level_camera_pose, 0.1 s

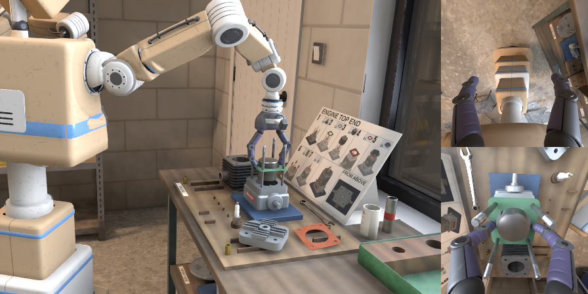R 152 367 1195, 0 100 -1, -95 -1 -30, 66, tips 0 -42 146, 0 41 146. L -440 316 1403, 0 100 0, 98 0 -19, 126, tips 0 75 146, 0 -74 147. Base. Camera 529, 1 27 96, 100 -4 0
R538592549500600499405499470066t500500500i500500500 L390579601500600500598500481126t500500500i500500500 B500500500

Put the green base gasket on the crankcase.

R538598549500600499405500470052t500506499i500491499
